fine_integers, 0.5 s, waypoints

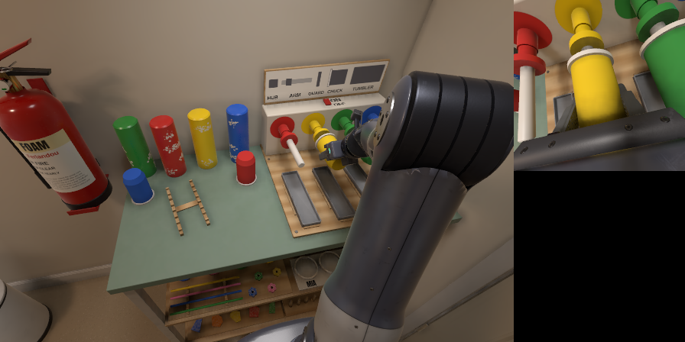R 558 -223 127, 64 -1 -77, 1 -100 1, 59. Base. Head -12 44. Camera 22 135 637, 70 -15 -70, -21 -98 0
55823,-22273,12740,29449,134,10685,5919,0,0,0,-2104,7680

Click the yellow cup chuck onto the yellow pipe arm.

55691,-22191,12750,29403,81,10786,8619,-34,0,0,-2099,7678
